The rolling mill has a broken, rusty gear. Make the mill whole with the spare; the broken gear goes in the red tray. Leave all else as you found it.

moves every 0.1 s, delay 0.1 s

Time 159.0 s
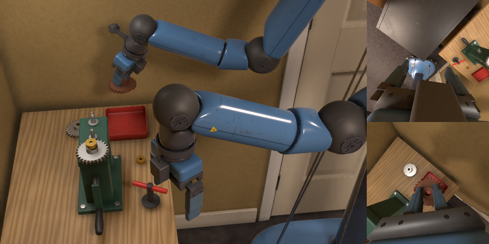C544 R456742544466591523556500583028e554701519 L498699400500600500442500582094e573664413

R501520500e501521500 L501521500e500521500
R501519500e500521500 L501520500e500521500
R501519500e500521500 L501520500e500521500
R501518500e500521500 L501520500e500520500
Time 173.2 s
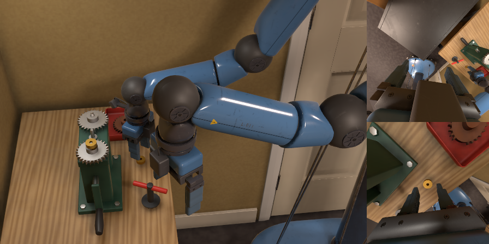C544 R471774504500600500548500588044e546689511 L498690400500600500442500582094e573656413

R500522500
R501519500500500501460
R500511500499500501460
R500505500499500500460
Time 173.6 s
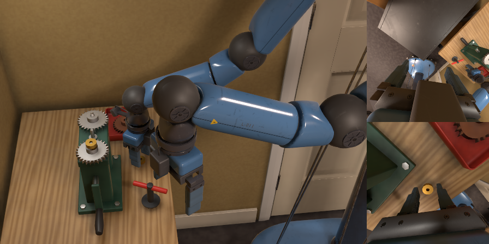C544 R472783504500600500548500588044e542687511 L498690399500600500442500582094e573656413

hold
R500499500501500500464
hold
hold
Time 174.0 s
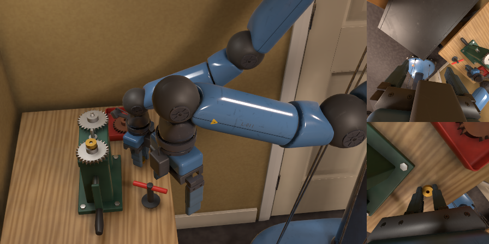C544 R472783504500600500548500588025e542687510 L498690400500600500442500582094e573656413

hold
hold
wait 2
R501492500
R500483500
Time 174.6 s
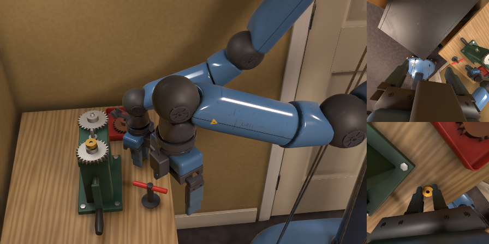C544 R471783504500600500548500588025e543688511 L498690400500600500442500582094e573656413

R499470500500499500500
R498458499500496500500
R497450499500493500500
R495445499500491500500
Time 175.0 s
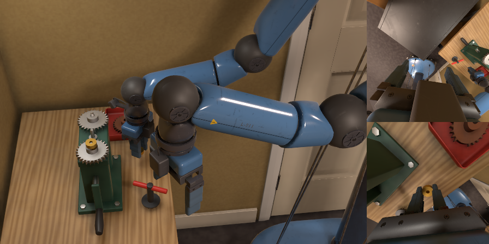C544 R471768504499600500544500590025e549691511 L498690400500600500442500582094e573656413

R493444498500491499500
R489444497500490499500
R485444496500489499500
R481446494500489499500
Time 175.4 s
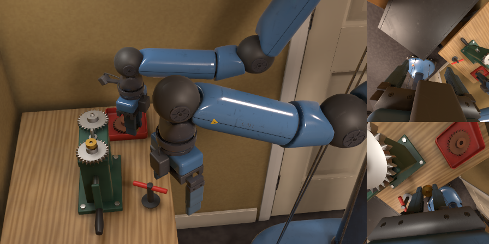C544 R466740503500600500529500596025e545689510 L498690400500600500442500582094e573656413

R474451492500489500500
R468458491500489500500
R462470489500490500500
R460484488500491500500
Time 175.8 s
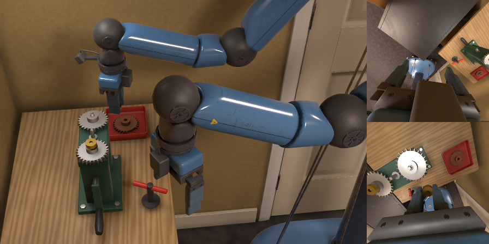C544 R454723500500600500515500599025e530679508 L498690400500600500442500582094e573656413

R469498491500494500500
R482508495500497501500
R493509498
R498505500
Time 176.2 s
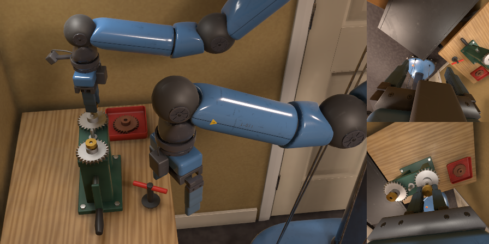C544 R443724496501600500507500600025e522671506 L498690399500600500442500582094e573656413

hold
hold
hold
hold
